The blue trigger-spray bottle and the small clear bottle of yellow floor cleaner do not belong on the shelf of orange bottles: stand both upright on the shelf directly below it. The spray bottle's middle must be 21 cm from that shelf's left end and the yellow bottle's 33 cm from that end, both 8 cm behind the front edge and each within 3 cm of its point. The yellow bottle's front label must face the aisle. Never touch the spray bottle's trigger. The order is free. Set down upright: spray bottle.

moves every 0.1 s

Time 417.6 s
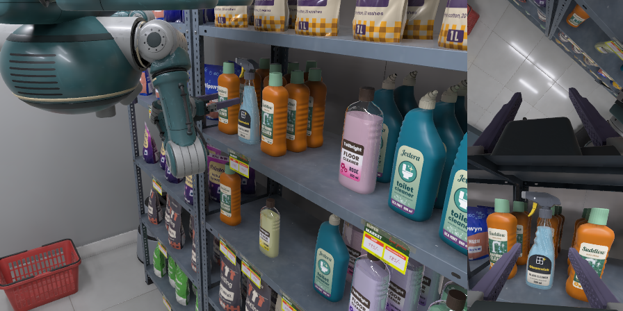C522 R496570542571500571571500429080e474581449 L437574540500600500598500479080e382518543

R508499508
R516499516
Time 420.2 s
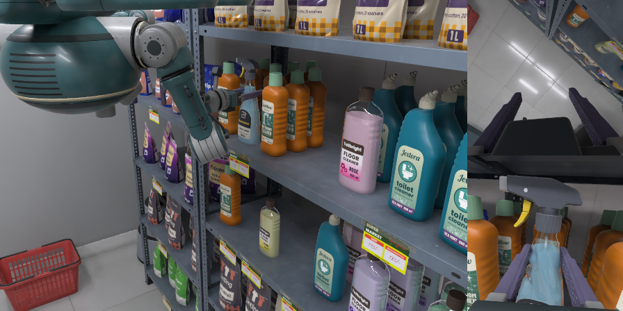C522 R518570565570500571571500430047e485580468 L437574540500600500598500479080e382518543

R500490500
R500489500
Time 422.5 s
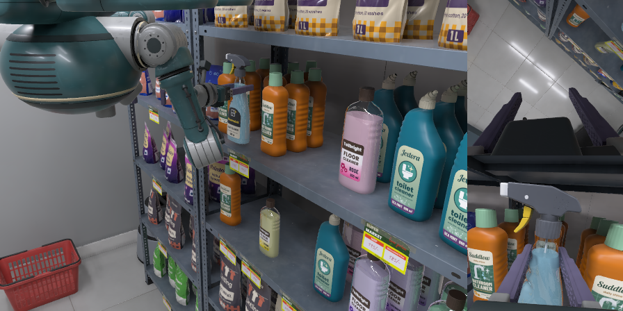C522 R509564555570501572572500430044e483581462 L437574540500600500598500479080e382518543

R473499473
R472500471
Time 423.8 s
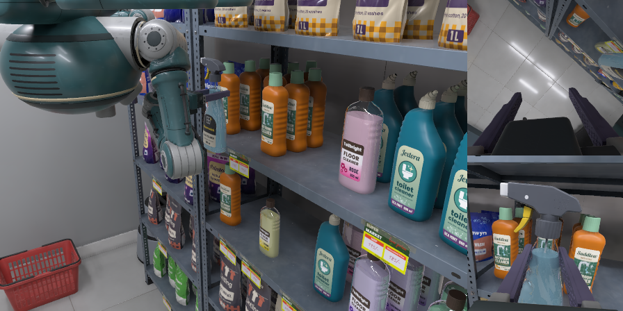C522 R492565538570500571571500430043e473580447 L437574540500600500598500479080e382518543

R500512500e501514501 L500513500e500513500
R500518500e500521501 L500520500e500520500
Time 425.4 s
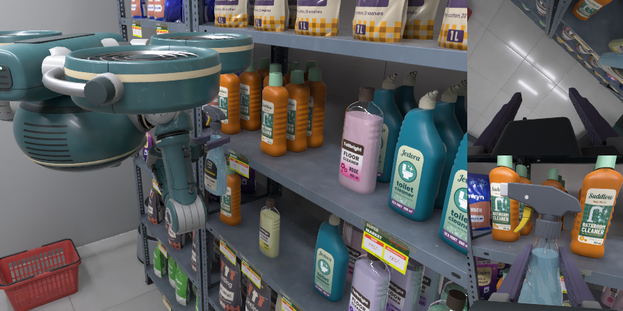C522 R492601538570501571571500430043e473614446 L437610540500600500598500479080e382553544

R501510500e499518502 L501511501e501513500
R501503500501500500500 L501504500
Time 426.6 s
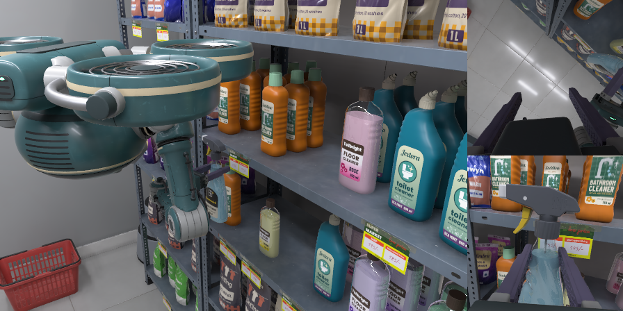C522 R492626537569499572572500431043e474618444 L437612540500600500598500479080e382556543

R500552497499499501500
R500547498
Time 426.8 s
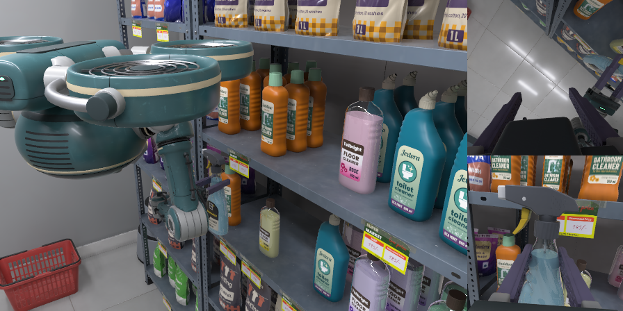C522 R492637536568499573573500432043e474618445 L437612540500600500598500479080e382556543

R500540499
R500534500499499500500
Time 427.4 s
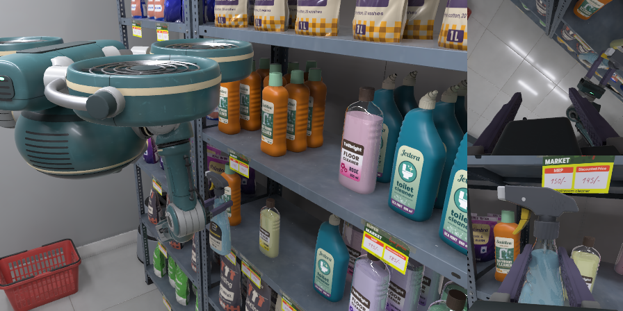C522 R494655539568500574574499432043e472621454 L437612540500600500598500479080e382556543

R520508521
R523503524
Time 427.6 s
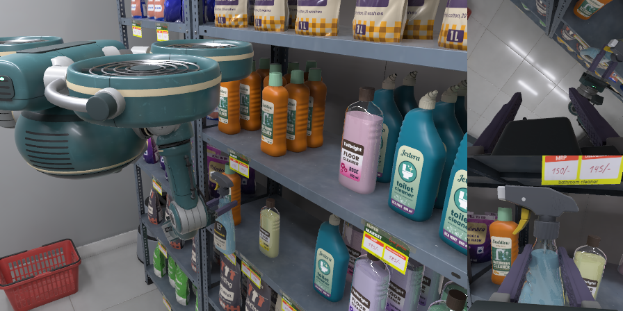C522 R498657543568500574574499432043e473621458 L437612540500600500598500479080e382556543

R527500529
R529499532
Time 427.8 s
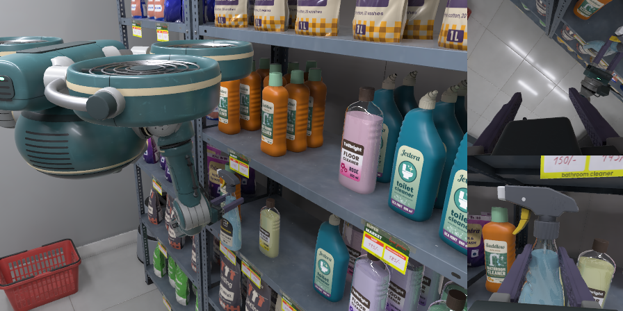C522 R504657549568500574574499432043e475621463 L437612540500600500598500479080e382556543

R528498531
R527499529
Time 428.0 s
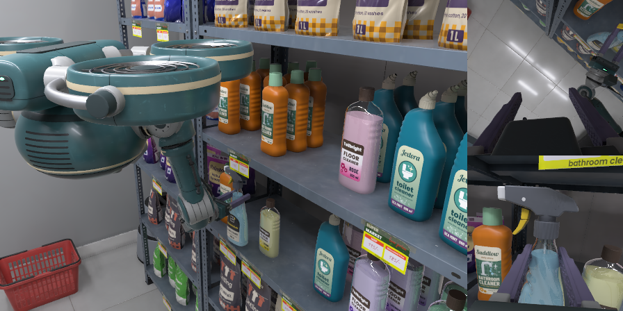C522 R510656555568500573573500432043e476621468 L437612540500600500598500479080e382556543

R523501524
R520502521
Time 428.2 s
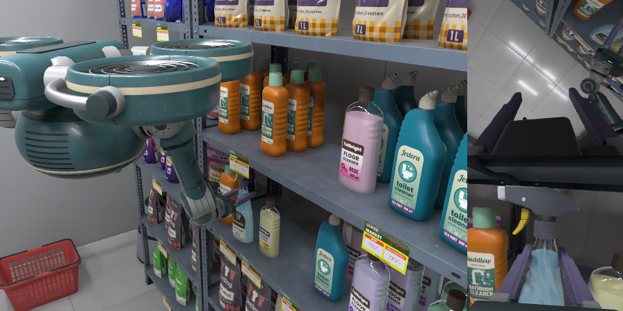C522 R514657560568500573573500432043e478620474 L437612540500600500598500479080e382556543

R514503516
R510502512
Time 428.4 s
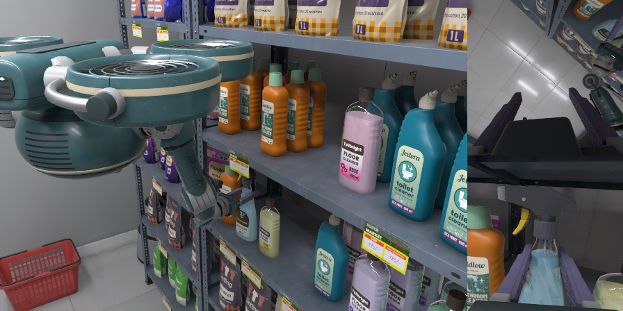C522 R517658563568500574574499432043e478619478 L437612540500600500598500479080e382556543

R507502508
R505502505
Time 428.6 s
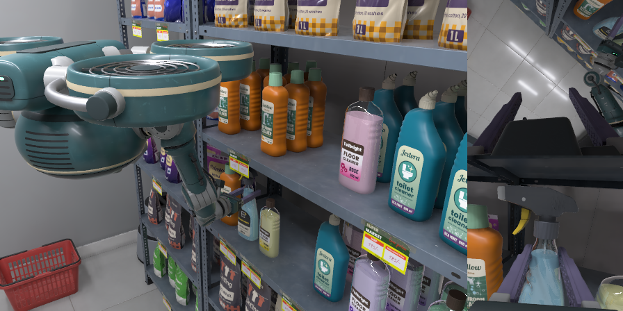C522 R518658565568500574574499432043e478618481 L437612540500600500598500479080e382556543

R503503504
R502504503
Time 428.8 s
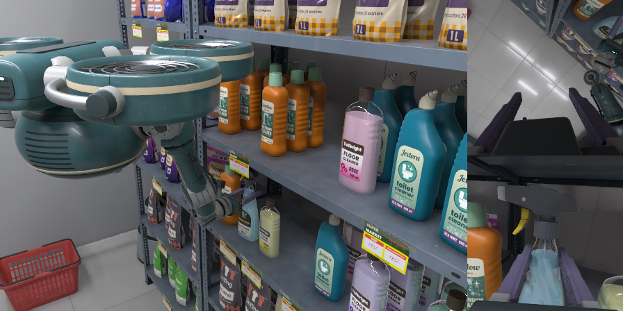C522 R519659565568500574574499432043e477618483 L437612540500600500598500479080e382556543

hold
R501501501
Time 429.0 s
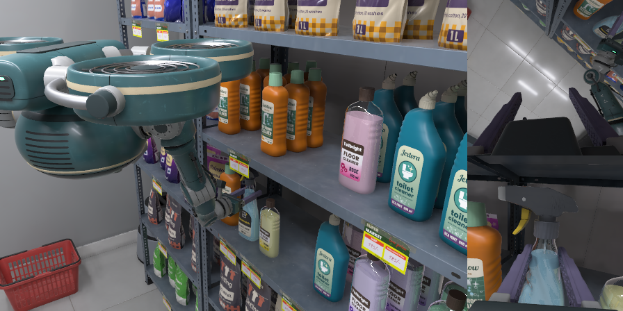C522 R519659566568500574574499432043e477617485 L437612540500600500598500479080e382556543

hold
hold
hold
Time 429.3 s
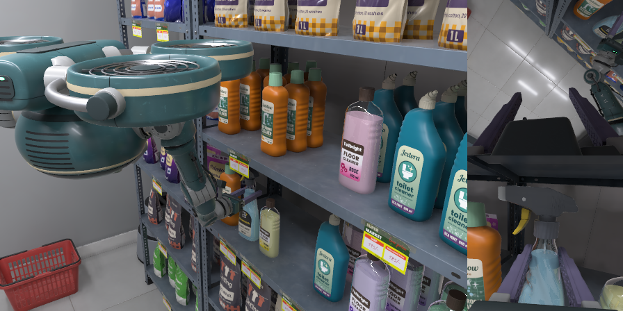C522 R519659566568500574574500432043e477617485 L438612540500600500598500479080e382556543

R500499500
hold
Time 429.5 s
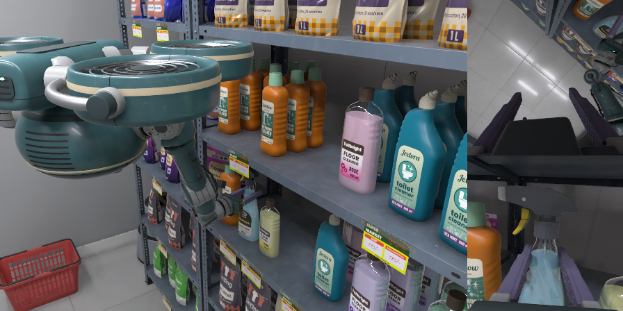C522 R519659565568500574574499432043e477617484 L437612540500600500598500479080e382556543

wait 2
R500500500500500500527
hold
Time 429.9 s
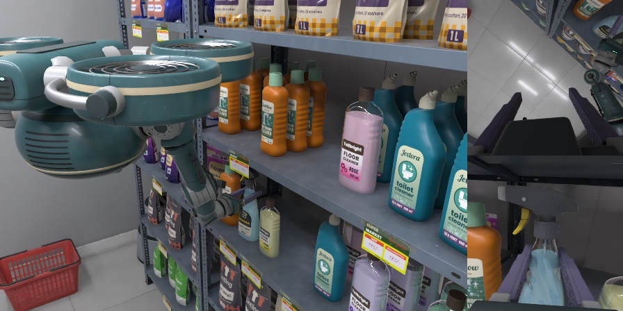C522 R519659565568500574574500432043e477617484 L437612540500600500598500479080e382556543

hold
hold
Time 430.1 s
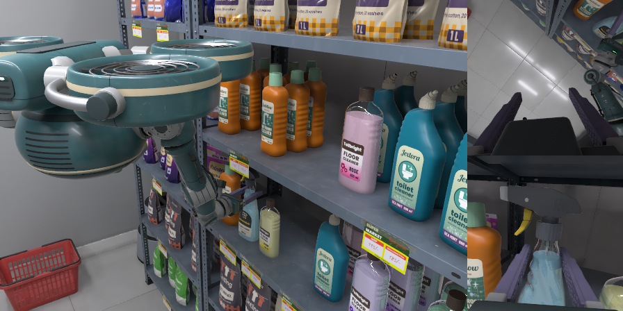C522 R519659565568500574574500432048e477617484 L437612540500600500598500479080e382556543

hold
hold
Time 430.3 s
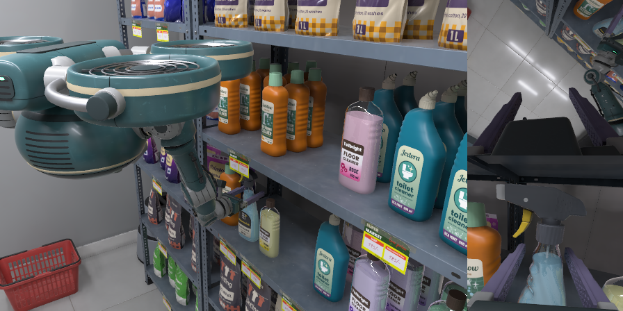C522 R519659565568500574574500432066e477617484 L437612540500600500598500479080e382556543

R500500500500500500510
R495501495
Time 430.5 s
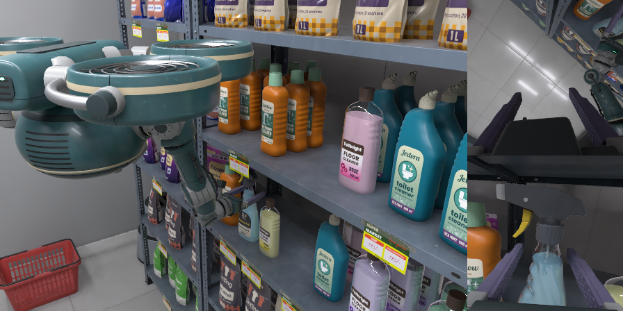C522 R519659565568500574574500432078e477617484 L437612540500600500598500479080e382556543

R489502488
R482502480
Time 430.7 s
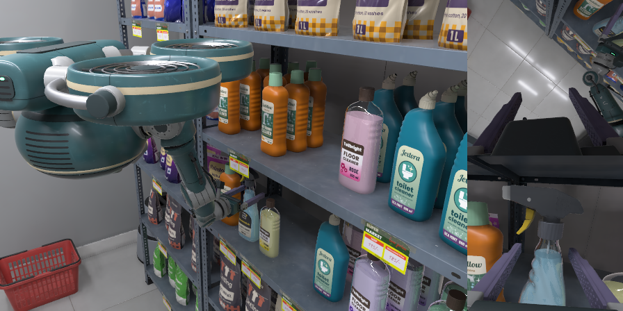C522 R518659564568500574574500432080e477618481 L437612540500600500598500479080e382556543

R477500474
R472500468
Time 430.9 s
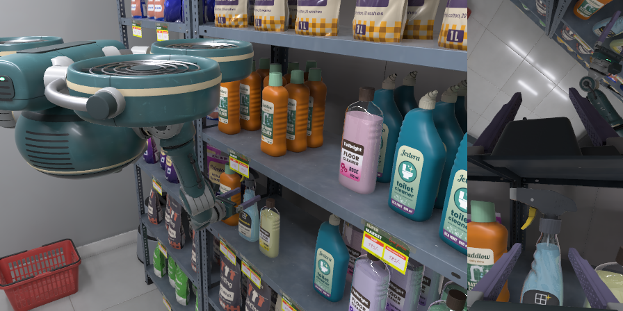C522 R512659559568501574574500432080e476620475 L437612540500600500598500479080e382556543

R468500464
R466500463
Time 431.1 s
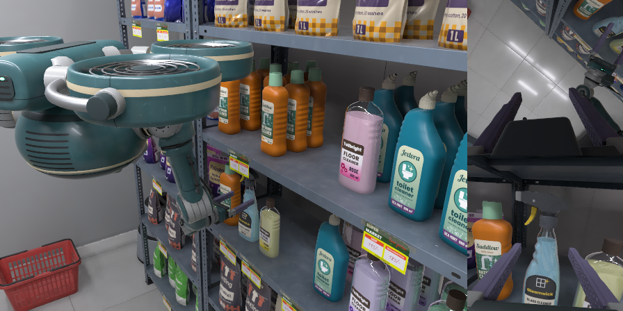C522 R506660552568501573573499432080e475621468 L437612540500600500598500479080e382556543

R467499464
R471499469
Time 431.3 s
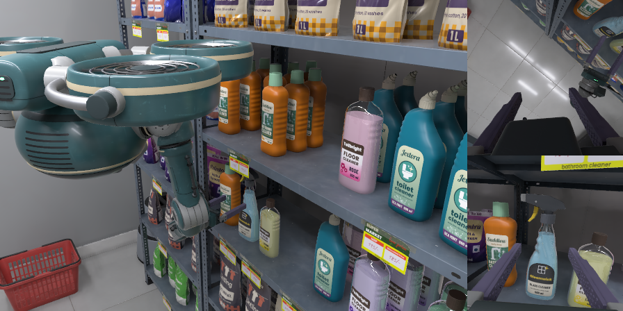C522 R499660544568501573573500432080e473621461 L437612540500600500598500479080e382556543

R476500475
R485500484
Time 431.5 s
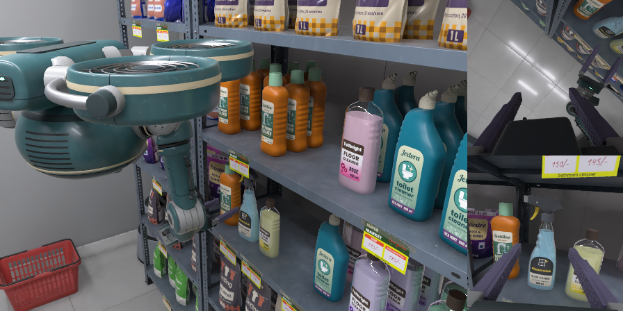C522 R494659539568501573573499432080e471621457 L437612540500600500598500479080e382556543

R493500493
R499499499
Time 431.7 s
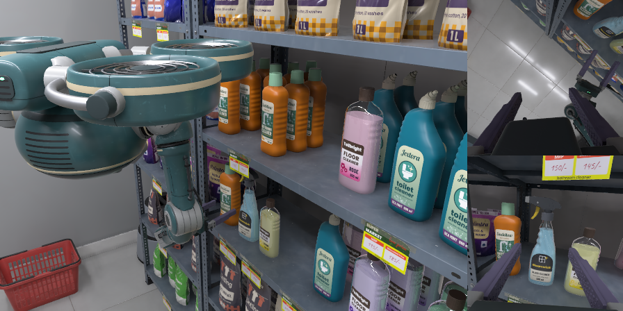C522 R493660537568501573573499432080e470621456 L437612540500600500598500479080e382556543

hold
hold
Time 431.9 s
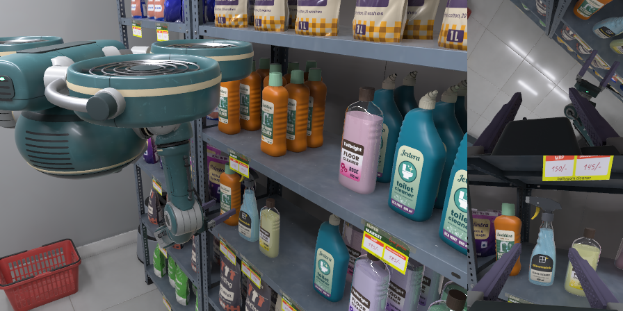C522 R492659537568500573573500432080e470621456 L437612540500600500598500479080e382556543

hold
hold
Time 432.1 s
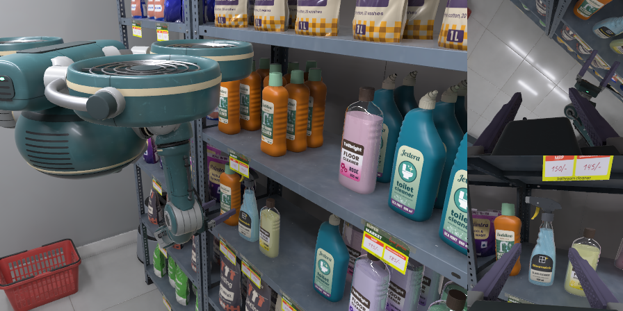C522 R493659537568500573573500432080e470621456 L437612540500600500598500479080e382556543

hold
hold
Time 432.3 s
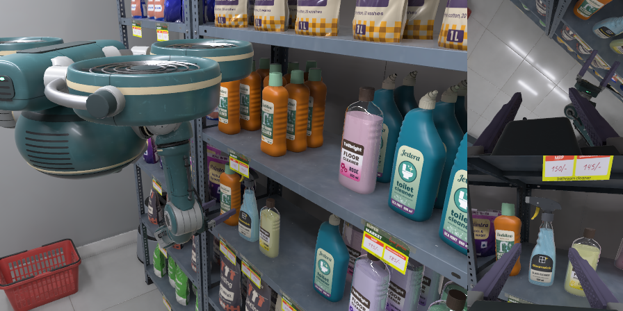C522 R493659537568500573573499432080e470621456 L437612540500600500598500479080e382556543

hold
hold
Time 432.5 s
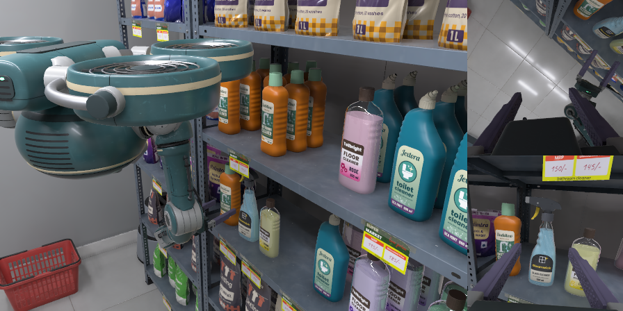C522 R493659537568500573573499432080e470621456 L437612540500600500598500479080e382556543

done
